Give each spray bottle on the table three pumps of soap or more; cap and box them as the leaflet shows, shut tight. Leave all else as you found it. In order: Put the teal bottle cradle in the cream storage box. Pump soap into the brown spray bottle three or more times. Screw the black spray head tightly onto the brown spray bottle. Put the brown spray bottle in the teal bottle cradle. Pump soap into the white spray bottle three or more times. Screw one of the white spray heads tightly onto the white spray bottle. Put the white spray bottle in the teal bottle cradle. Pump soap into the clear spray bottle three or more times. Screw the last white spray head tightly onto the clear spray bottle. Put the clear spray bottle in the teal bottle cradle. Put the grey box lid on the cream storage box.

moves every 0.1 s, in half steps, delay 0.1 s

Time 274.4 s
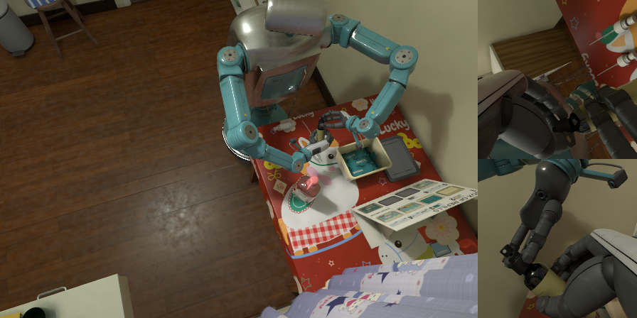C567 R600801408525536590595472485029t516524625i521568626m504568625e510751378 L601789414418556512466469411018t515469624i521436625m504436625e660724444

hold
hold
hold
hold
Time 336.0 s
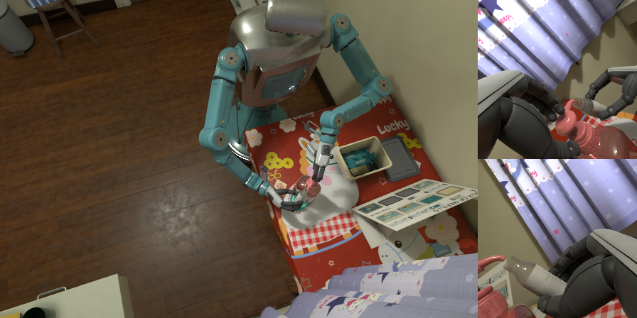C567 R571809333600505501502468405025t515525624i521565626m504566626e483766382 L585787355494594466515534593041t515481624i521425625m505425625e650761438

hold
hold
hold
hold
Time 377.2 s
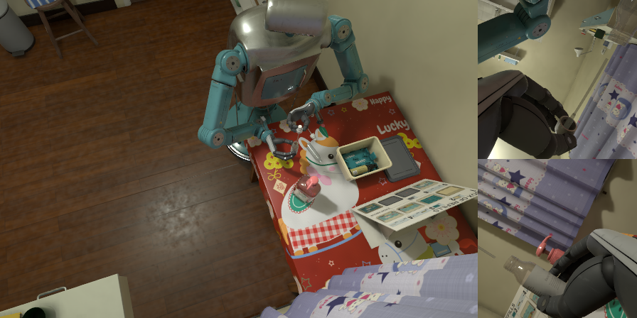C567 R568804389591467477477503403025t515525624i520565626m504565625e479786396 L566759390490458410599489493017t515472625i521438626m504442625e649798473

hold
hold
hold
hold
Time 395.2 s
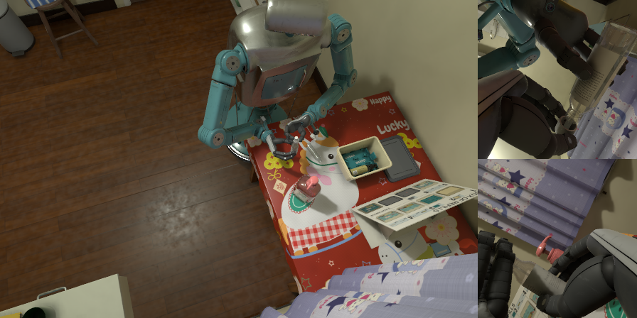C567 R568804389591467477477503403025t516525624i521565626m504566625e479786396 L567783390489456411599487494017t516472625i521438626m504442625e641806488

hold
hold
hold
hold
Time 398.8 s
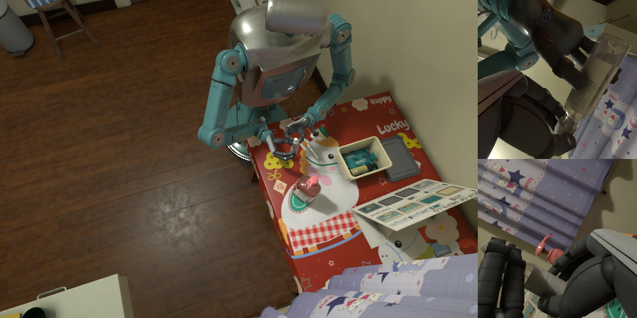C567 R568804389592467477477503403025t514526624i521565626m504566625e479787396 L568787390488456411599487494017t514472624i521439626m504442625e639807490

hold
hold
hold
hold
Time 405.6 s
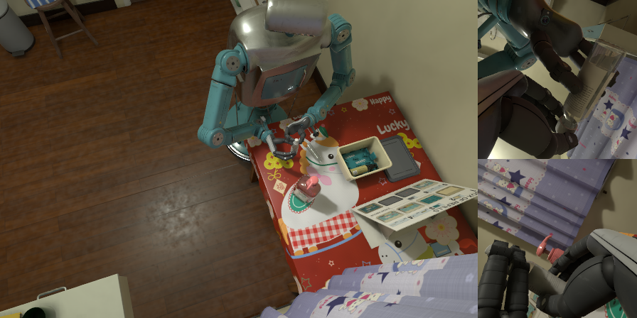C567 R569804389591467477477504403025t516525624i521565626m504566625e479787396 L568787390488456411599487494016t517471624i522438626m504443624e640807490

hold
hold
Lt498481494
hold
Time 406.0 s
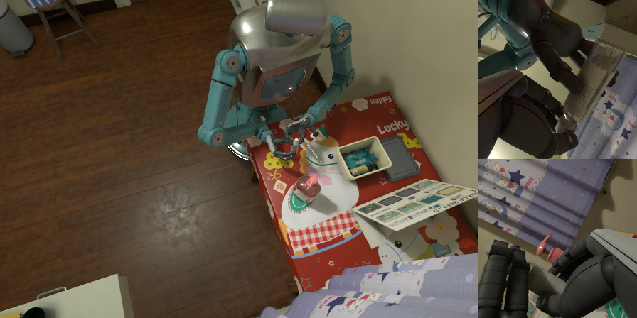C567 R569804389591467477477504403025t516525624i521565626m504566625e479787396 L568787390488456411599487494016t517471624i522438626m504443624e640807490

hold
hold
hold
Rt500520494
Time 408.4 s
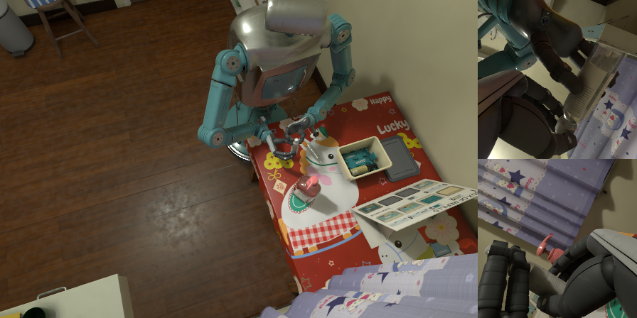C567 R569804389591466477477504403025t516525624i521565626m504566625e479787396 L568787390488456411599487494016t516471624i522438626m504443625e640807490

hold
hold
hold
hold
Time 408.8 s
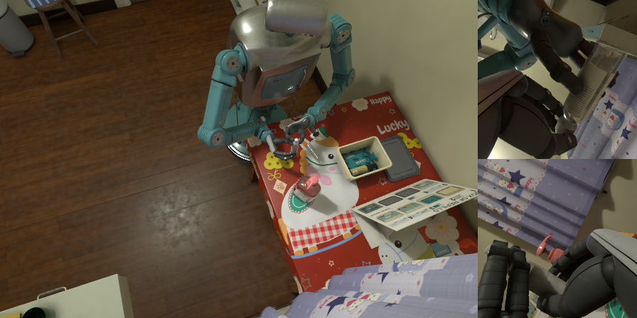C567 R569804389591466477477504403025t516525624i521565626m504566625e479787396 L568787390488456411599487494016t516471624i522438626m504443625e640807490

Rt499519495m501494498
hold
hold
hold
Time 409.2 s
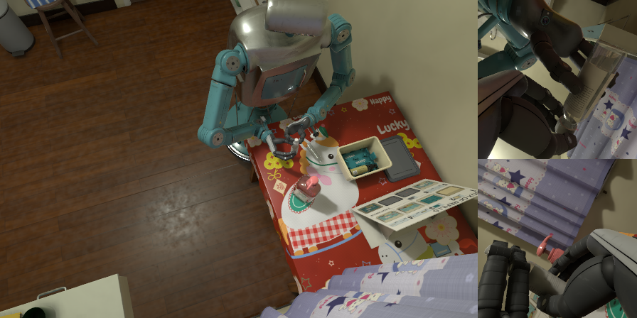C567 R569804389591466477477504403025t515525624i521565626m505566625e479787396 L568787390488456411599487494016t516471624i522438626m504443625e640807490

hold
hold
hold
hold
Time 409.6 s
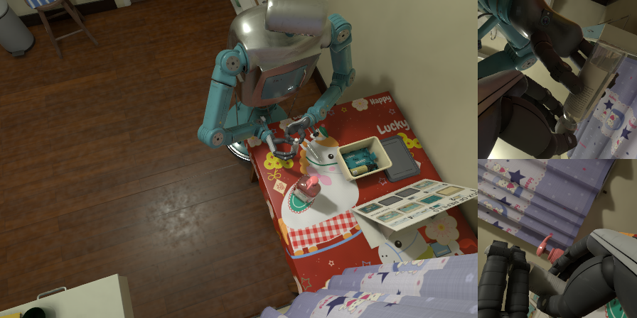C567 R569804389591466477477504403025t515525624i521565626m505566625e479787396 L568787390488456411599487494016t516471624i522438626m504443625e640807490

hold
hold
hold
hold
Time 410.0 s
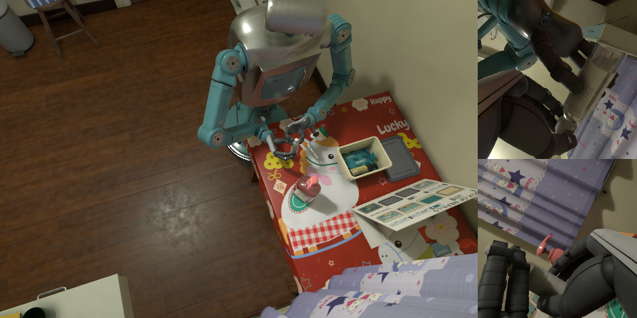C567 R569804389591466477477504403025t515525624i521565626m505566625e479787396 L568787390488456411599487494016t516471624i522438626m504443625e640807490

hold
hold
hold
hold
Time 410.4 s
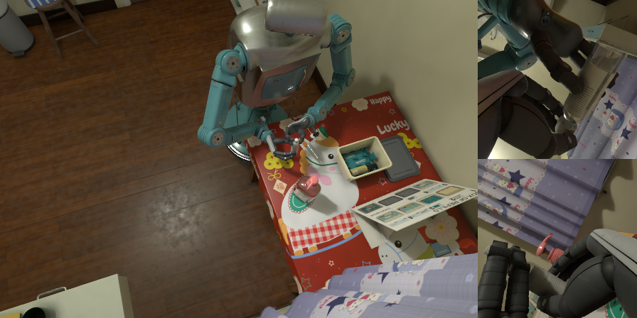C567 R569804389591466477477504403025t515525624i521565626m505566625e479787396 L568787390488456411599487494016t516471624i522438626m504443625e640807490

hold
hold
Rt500520494
hold
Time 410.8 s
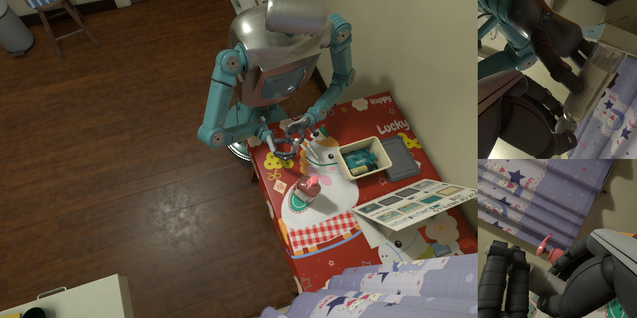C567 R569804389591466477477504403025t515525624i521565626m505566625e479787396 L568787390488456411599487494016t516471624i522438626m504443625e640807490

hold
hold
hold
hold
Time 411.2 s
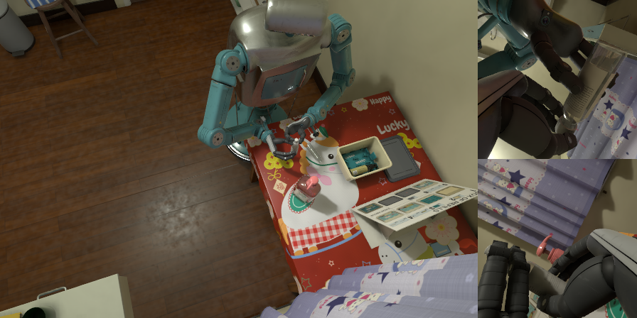C567 R569804389591466477477504403025t515525624i521565626m505566625e479787396 L568787390488456411599487494016t516471624i522438626m504443625e640807490

hold
hold
hold
hold
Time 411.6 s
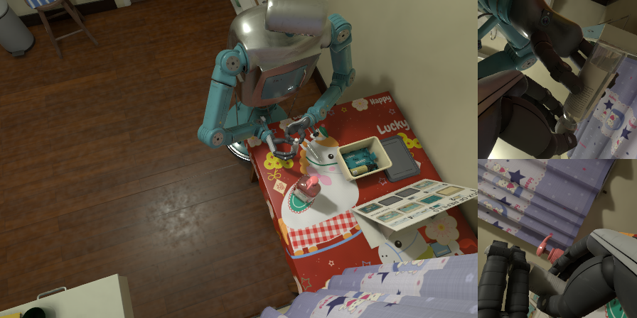C567 R569804389591466477477504403025t515525624i521565626m505566625e479787396 L568787390488456411599487494016t516471624i522438626m504443625e640807490

hold
hold
hold
hold
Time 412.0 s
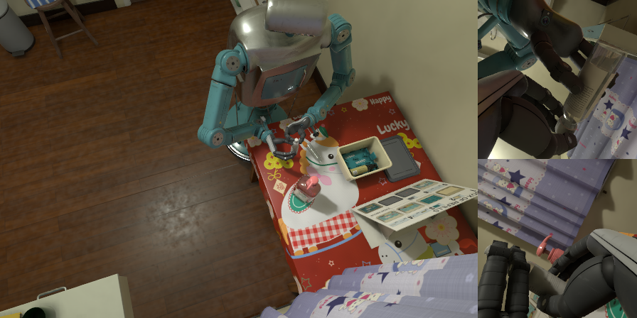C567 R569804389591466477477504403025t515525624i521565626m505566625e479787396 L568787390488456411599487494016t516471624i522438626m504443625e640807490

hold
Li499511496m501506497
hold
hold
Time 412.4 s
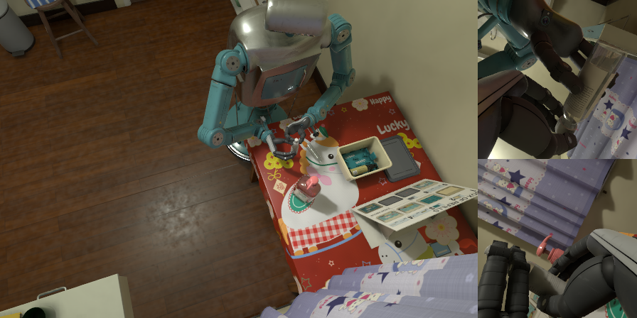C567 R569804389591466477477504403025t515525624i521565626m505566625e479787396 L568787390488456411599487494016t516471624i522438626m504443625e640807490

hold
hold
hold
hold
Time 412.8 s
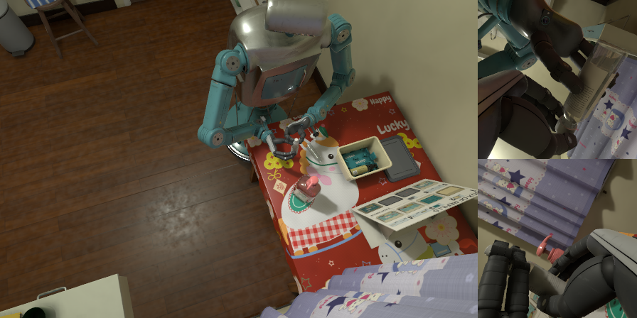C567 R569804389591466477477504403025t515525624i521565626m505566625e479787396 L568787390488456411599487494016t516471624i522438626m504443624e639807490

Rt501520494
hold
hold
hold
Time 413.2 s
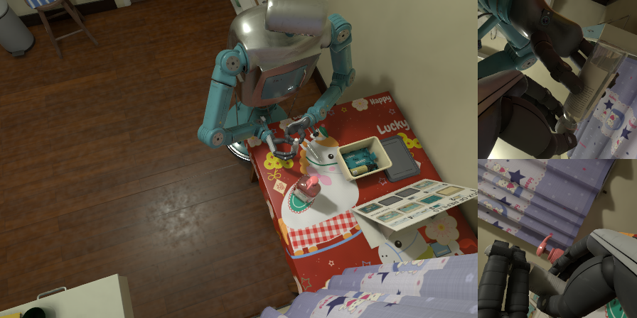C567 R569804389591466477477504403025t515525624i521565626m505566625e479787396 L568787390488456411599487494016t516471624i522438626m504443624e639807490

hold
hold
hold
hold
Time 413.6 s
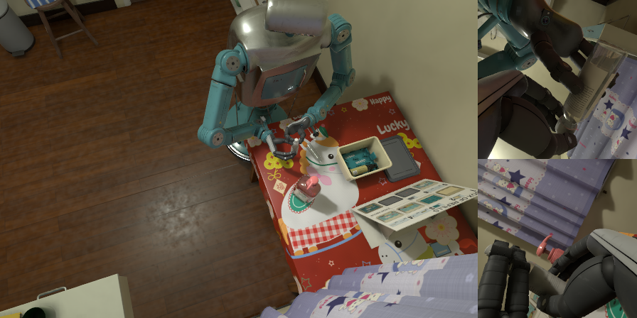C567 R569804389591466477477504403025t515525624i521565626m505566625e479787396 L568787390488456411599487494016t516471624i522438626m504443624e639807490

hold
hold
hold
hold
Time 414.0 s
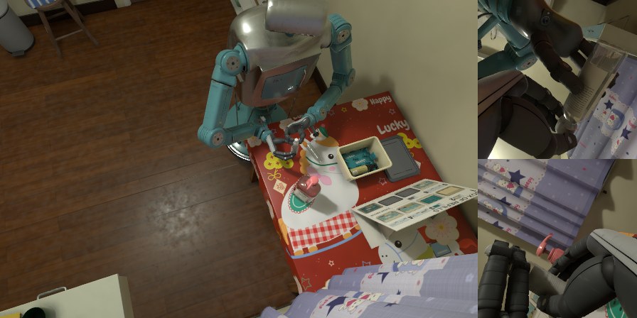C567 R569804389591466477477504403025t515525624i521565626m505566625e479787396 L568787390488456411599487494016t516471624i522438626m504443624e639807490

hold
hold
hold
hold
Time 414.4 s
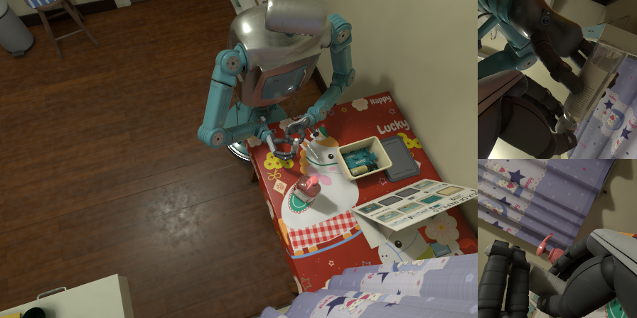C567 R569804389591466477477504403025t515525624i521565626m505566625e479787396 L568787390488456411599487494016t516471624i522438626m504443624e639807490

hold
hold
hold
hold
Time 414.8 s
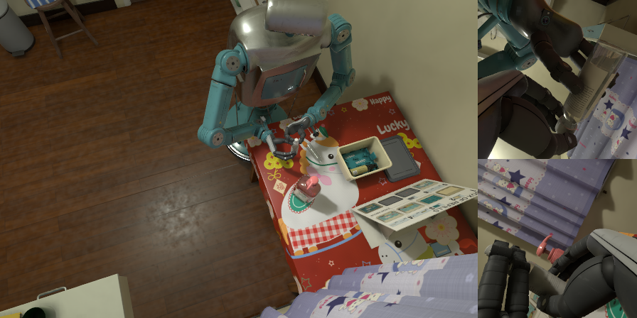C567 R569804389591466477477504403025t515525624i521565626m505566625e479787396 L568787390488456411599487494016t516471624i522438626m504443624e639807490

hold
hold
hold
hold
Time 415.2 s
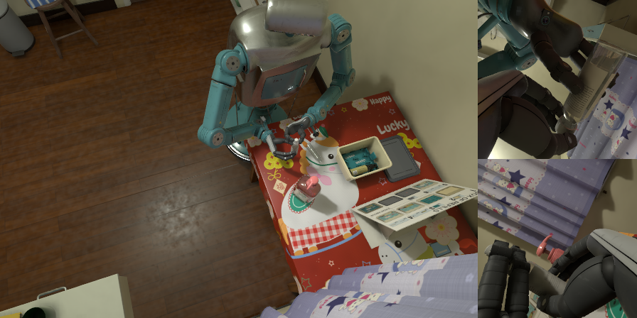C567 R569804389591466477477504403025t515525624i521565626m505566625e479787396 L568787390488456411599487494016t516471624i522438626m504443624e639807490

hold
hold
hold
hold
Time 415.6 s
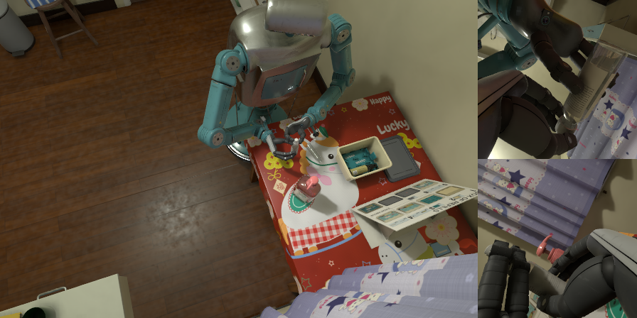C567 R569804389591466477477504403025t515525624i521565626m505566625e479787396 L568787390488456411599487494016t516471624i522438626m504443624e639807490

hold
hold
hold
hold
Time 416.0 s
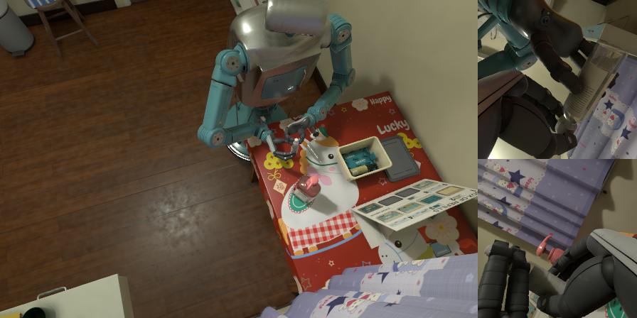C567 R569804389591466477477504403025t515525624i521565626m505566625e479787396 L568787390488456411599487494016t516471624i522438626m504443624e639807490

hold
hold
hold
Lm500506498
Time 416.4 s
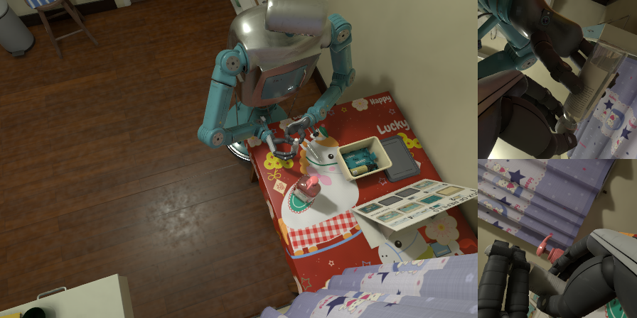C567 R569804389591466477477504403025t515525624i521565626m505566625e479787396 L568787390488456411599487494016t516471624i522438626m504443624e639807490

hold
hold
hold
hold
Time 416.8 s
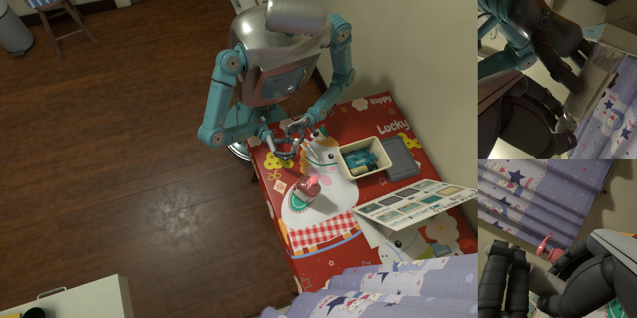C567 R569804389591466477477504403025t516525624i521565626m505566625e479787396 L568787390488456411599487494016t516471624i522438626m504442625e639807490

hold
hold
hold
hold
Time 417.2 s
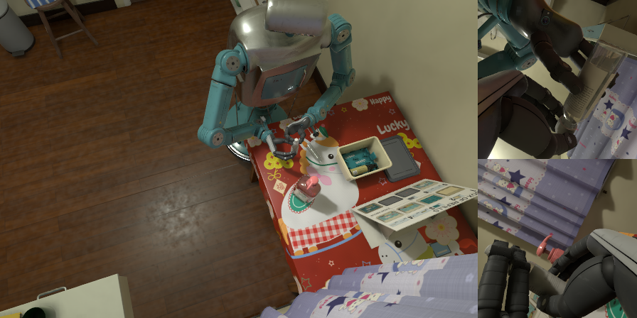C567 R569804389591466477477504403025t516525624i521565626m505566625e479787396 L568787390488456411599487494016t516471624i522438626m504442625e639807490

hold
hold
hold
hold
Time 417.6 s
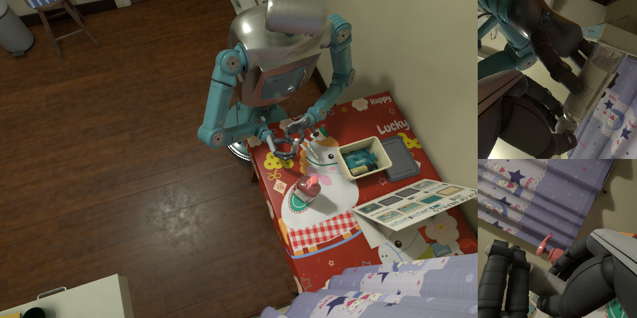C567 R569804389591466477477504403025t516525624i521565626m505566625e479787396 L568787390488456411599487494016t516471624i522438626m504442625e639807490

hold
hold
hold
hold
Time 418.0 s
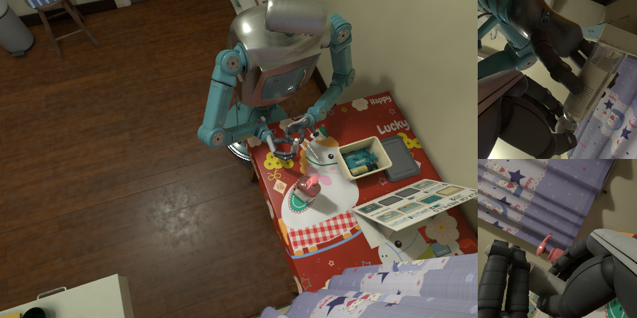C567 R569804389591466477477504403025t516525624i521565626m505566625e479787396 L568787390488456411599487494016t516471624i522438626m504442625e639807490

hold
hold
hold
hold
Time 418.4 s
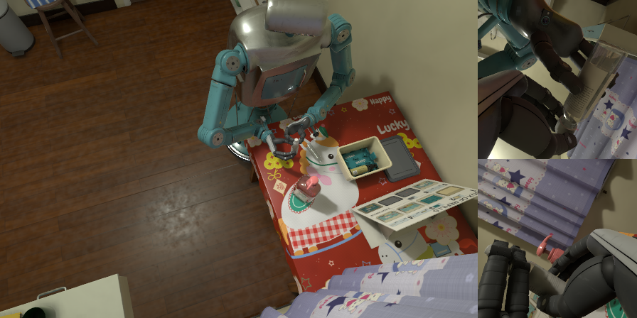C567 R569804389591466477477504403025t516525624i521565626m505566625e479787396 L568787390488456411599487494016t516471624i522438626m504442625e639807490

hold
hold
hold
hold
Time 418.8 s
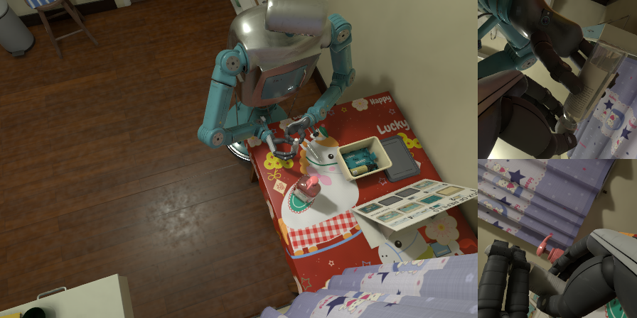C567 R569804389591466477477504403025t516525624i521565626m505566625e479787396 L568787390488456411599487494016t516471624i522438626m504442625e639807490

hold
hold
hold
hold
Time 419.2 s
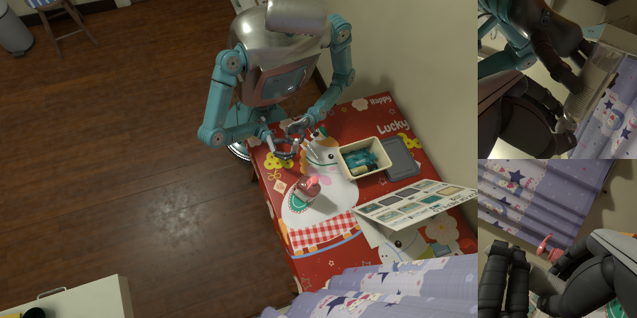C567 R569804389591466477477504403025t516525624i521565626m505566625e479787396 L568787390488456411599487494016t516471624i522438626m504442625e639807490

hold
hold
hold
hold
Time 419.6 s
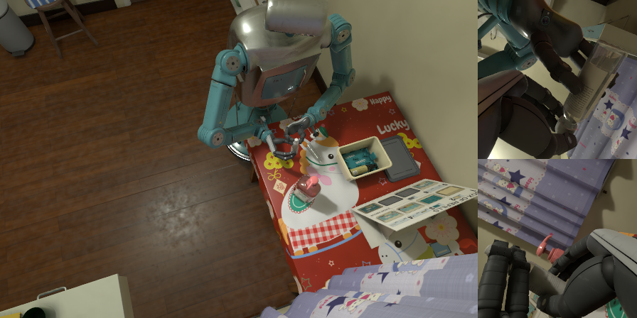C567 R569804389591466477477504403025t516525624i521565626m505566625e479787396 L568787390488456411599487494016t516471624i522438626m504442625e639807490

hold
hold
hold
hold
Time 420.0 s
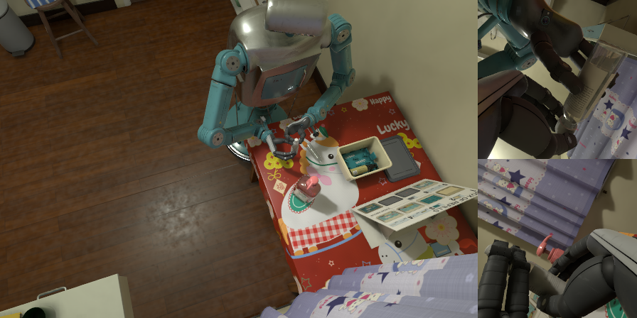C567 R569804389591466477477504403025t516525624i521565626m505566625e479787396 L568787390488456411599487494016t516471624i522438626m504442625e639807490

hold
hold
hold
hold
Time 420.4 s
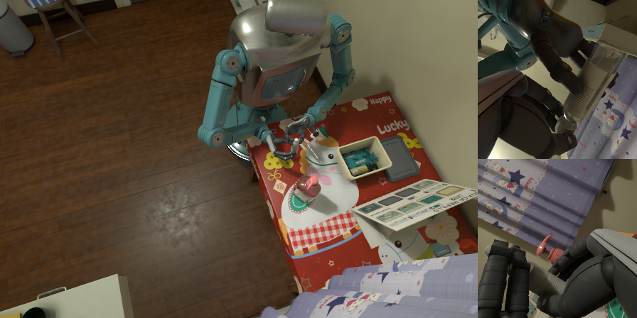C567 R569804389591466477477504403025t516525624i521565626m505566625e479787396 L568787390488456411599487494016t516471624i522438626m504442625e639807490

hold
Rt502519495i499485495m499495498 L500504500
R500502498500498500500 L502508500500502500500
R499502496498484500500 L504506499502516500500
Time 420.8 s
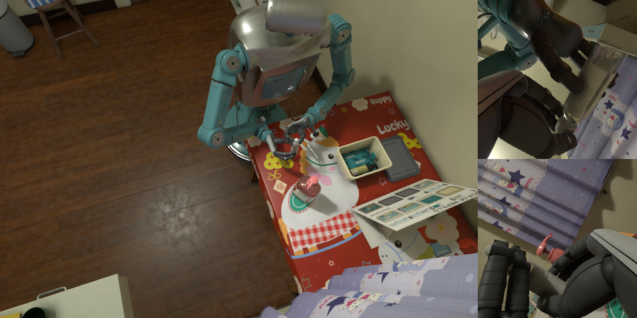C567 R569804389591467477477504403025t516525624i521565626m505566625e479787396 L568788390488456411599487493016t516471624i522438626m504442625e639807490

R499500494496470499500e483464477 L506502499504530499500
R498500492496462499500 L508502498504536499500
R498500492496462501500 L506502499504536501500
R499500494496460501500 L506502499506538499500
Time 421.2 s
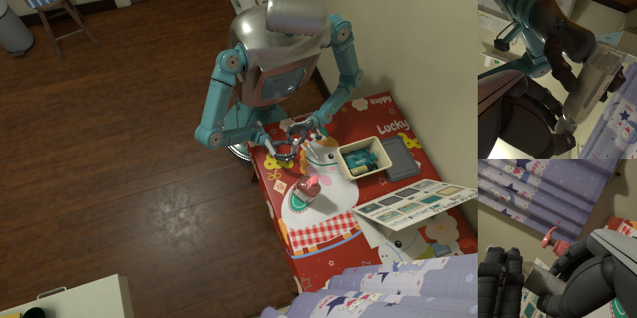C567 R569804388594466495495501400025t515525625i521565626m504566625e476781393 L568788390473457414596488476016t514471624i522438626m504442625e648802484

R500500492496460499500e481470488 L508502498506538499500t501481494i499512496
R502500491494460499500e485474489 L507500496504538499500
R501498494494460501500e490476490 L507500496504538499500
R501498494496460501500 L507500496504538499500
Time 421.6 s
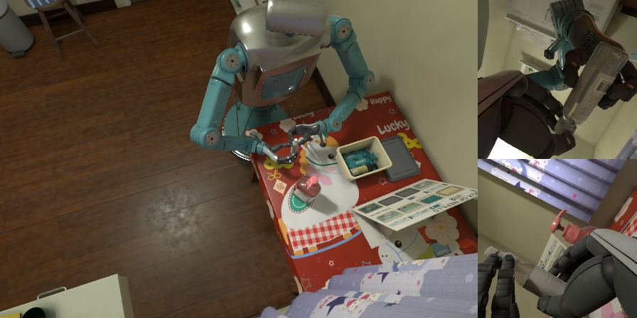C567 R569804388591466523524498403025t514525624i521565626m504566625e473775390 L569788390451460423586489451016t514471624i522438626m504441626e655793473

R503498493496462499500e506480489 L505502497504538499500
R505498493496462499500e508488490 L505502495506536499500
R503498493496460501500 L505502495506536499500
R503498493496460501500e526488486 L505502495504538499500
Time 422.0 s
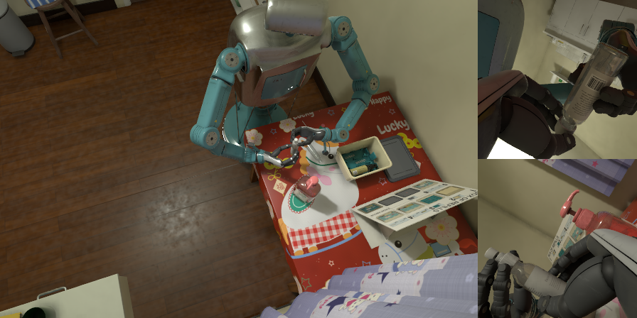C567 R569804388581467549550495413025t514525624i521565626m504566625e474771387 L569788390432462437570491429016t514471624i522438626m504441626e655787463

R505498495496460499500e528494490 L505500495504538499500
R505498497496462499500 L503500495504536499500
R505498497496462499500 L503502493504536499500t502481494m501508496
R505498495494460499500 L503502493504538499500
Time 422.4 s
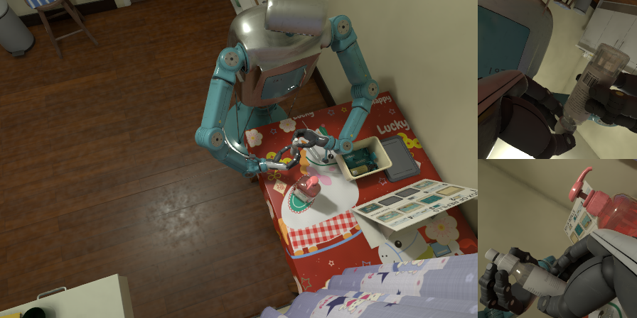C567 R569804387563469571573492432025t514525624i521565626m504566625e480769384 L569789390417464457548494413016t514471624i522438626m504441626e649783451

R505498497496462499500 L503500495504536499500
R503498497498476500500 L502500498502522500500
hold
R500498502
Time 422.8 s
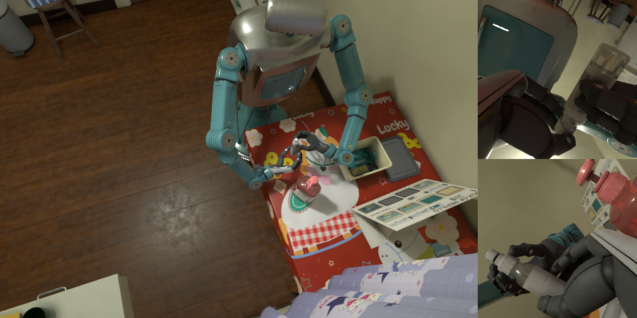C567 R569804387544471585587490452025t514525624i521565626m504566625e490769382 L570788390409465476527496404016t515471624i522438626m505441625e638779440

hold
hold
Lt503481494
hold
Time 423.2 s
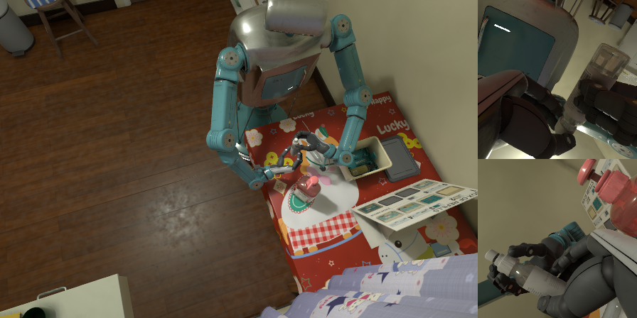C567 R569804387544471585587491452025t514525624i521565626m504566625e490769382 L570788390409465477526496404016t515471624i522438626m505441625e638779440

hold
hold
hold
L502502500
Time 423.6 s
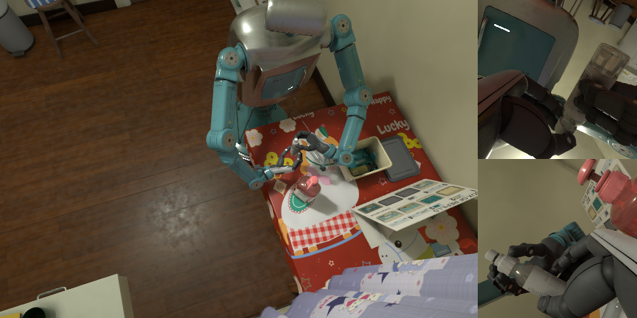C567 R569804387544471585587490452025t514525624i521565626m504566625e490769382 L570788390409465477526496404016t515471624i522438626m505441625e638779440

hold
hold
Lt502489497i499507498m500505498
Lt500499500i500501500m500501500
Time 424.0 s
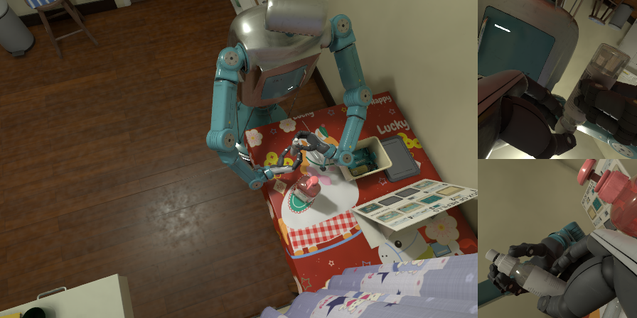C567 R569804387544471585587491452025t514525624i521565626m504566625e490769382 L570788390409465477526496404016t515471624i522438626m505441625e638779440

Lt500501500i500499500m500499500
Lt500501500i500498500m500498500
Lt500502500i500498500m500498500
Lt500502500i500498500m500497500
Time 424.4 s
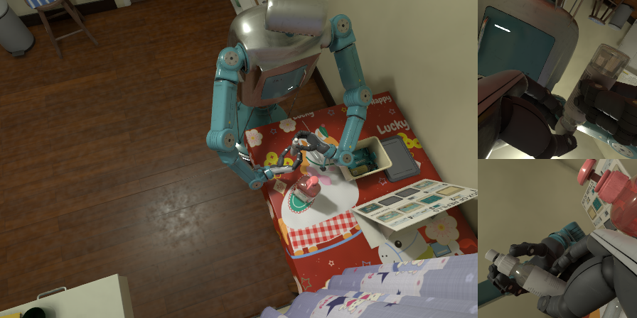C567 R569804387544471585587491452025t514525624i521565626m504566625e490769382 L570788390409465477526496404020t515473624i522436626m504440626e638779440

Rt504520494m500496499 Lt500507500i500492499m500489499
Lt500509500i500491499m500486499
Lt500506500m500486499
Li499496500m500494500
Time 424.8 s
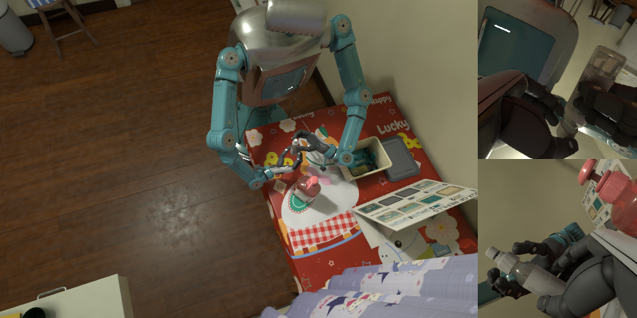C567 R569804387544471585587490452025t515525624i521565626m503566625e490769382 L570789390409465477526496404033t515478625i522429625m504430625e638779440

Li499499500m500499500
Lm500502500
hold
hold
